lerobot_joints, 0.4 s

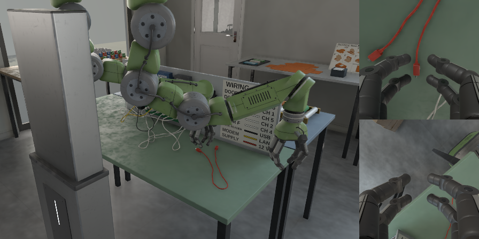R joints 49 -15 66 60 56 -142 -129, 353 -504 185, 0 0 -100, -72 70 0, 24, tips 19 -20 147, 18 20 147, -18 20 147, -18 -20 147. L joints -32 11 53 16 29 -96 48, 499 -64 59, 0 1 -100, -97 23 1, 24, tips 19 20 146, 18 -20 146, -18 -20 146, -18 20 146. Torso joints 820. Base. Camera -490 -784 665, 70 61 -37, 65 -76 0
{"right_j1.pos": 48.6, "right_j2.pos": -15.5, "right_j3.pos": 66.2, "right_j4.pos": 59.6, "right_j5.pos": 56.0, "right_j6.pos": -142.4, "right_j7.pos": -128.5, "right_grip.pos": 19, "right_thumb_x.pos": 18.8, "right_thumb_y.pos": -19.8, "right_thumb_z.pos": 146.7, "right_index_x.pos": 18.4, "right_index_y.pos": 20.1, "right_index_z.pos": 146.8, "right_middle_x.pos": -18.4, "right_middle_y.pos": 20.3, "right_middle_z.pos": 146.6, "right_ring_x.pos": -18.4, "right_ring_y.pos": -20.3, "right_ring_z.pos": 146.6, "left_j1.pos": -32.1, "left_j2.pos": 11.0, "left_j3.pos": 53.0, "left_j4.pos": 16.1, "left_j5.pos": 28.9, "left_j6.pos": -96.3, "left_j7.pos": 47.9, "left_grip.pos": 19, "left_thumb_x.pos": 18.6, "left_thumb_y.pos": 19.7, "left_thumb_z.pos": 146.2, "left_index_x.pos": 18.4, "left_index_y.pos": -20.3, "left_index_z.pos": 146.5, "left_middle_x.pos": -18.4, "left_middle_y.pos": -20.4, "left_middle_z.pos": 146.4, "left_ring_x.pos": -18.4, "left_ring_y.pos": 20.2, "left_ring_z.pos": 146.4, "t1.pos": 820.0, "forward.pos": 0.0, "left.pos": 0.0, "turn_left.pos": 0.0}

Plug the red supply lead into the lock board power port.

{"right_j1.pos": 48.5, "right_j2.pos": -15.4, "right_j3.pos": 66.2, "right_j4.pos": 59.5, "right_j5.pos": 56.0, "right_j6.pos": -142.4, "right_j7.pos": -128.5, "right_grip.pos": 19, "right_thumb_x.pos": 18.9, "right_thumb_y.pos": -19.1, "right_thumb_z.pos": 146.4, "right_index_x.pos": 18.4, "right_index_y.pos": 20.7, "right_index_z.pos": 146.8, "right_middle_x.pos": -18.4, "right_middle_y.pos": 20.6, "right_middle_z.pos": 146.4, "right_ring_x.pos": -18.4, "right_ring_y.pos": -20.5, "right_ring_z.pos": 146.5, "left_j1.pos": -31.8, "left_j2.pos": 12.4, "left_j3.pos": 50.2, "left_j4.pos": 16.0, "left_j5.pos": 28.0, "left_j6.pos": -93.8, "left_j7.pos": 47.0, "left_grip.pos": 19, "left_thumb_x.pos": 18.3, "left_thumb_y.pos": 20.5, "left_thumb_z.pos": 146.0, "left_index_x.pos": 18.4, "left_index_y.pos": -20.6, "left_index_z.pos": 146.5, "left_middle_x.pos": -18.4, "left_middle_y.pos": -20.9, "left_middle_z.pos": 146.2, "left_ring_x.pos": -18.4, "left_ring_y.pos": 20.9, "left_ring_z.pos": 146.1, "t1.pos": 819.9, "forward.pos": 0.2, "left.pos": 0.1, "turn_left.pos": 0.0}
